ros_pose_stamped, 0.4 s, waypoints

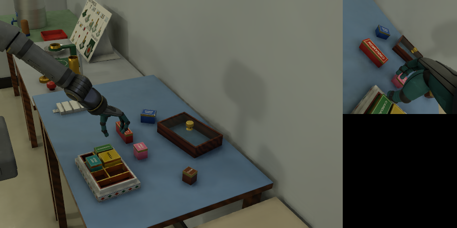R 482 -136 96, 0 -1 -100, 100 6 0, 41, tips 13 15 104, 20 69 106, 5 68 105. Base. Camera 153 -1139 771, 41 76 -50, 89 -46 3
pose: {position: {x: 0.4816, y: -0.1361, z: 0.0959}, orientation: {x: 0.686, y: 0.727, z: -0.005, w: 0.003}}
gripper: {position: 0.0406}
thumb: {thumb_x: 0.0130, thumb_y: 0.0155, thumb_z: 0.1044}
index: {index_x: 0.0198, index_y: 0.0691, index_z: 0.1057}
middle: {middle_x: 0.0050, middle_y: 0.0682, middle_z: 0.1047}
base: {forward: 0.0000, left: 0.0000, turn_left: 0.000}

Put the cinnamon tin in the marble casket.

pose: {position: {x: 0.5487, y: -0.0445, z: 0.0711}, orientation: {x: 0.695, y: 0.719, z: 0.001, w: 0.002}}
gripper: {position: 0.0404}
thumb: {thumb_x: 0.0130, thumb_y: 0.0123, thumb_z: 0.1042}
index: {index_x: 0.0198, index_y: 0.0664, index_z: 0.1047}
middle: {middle_x: 0.0051, middle_y: 0.0666, middle_z: 0.1057}
base: {forward: 0.0001, left: 0.0002, turn_left: 0.000}
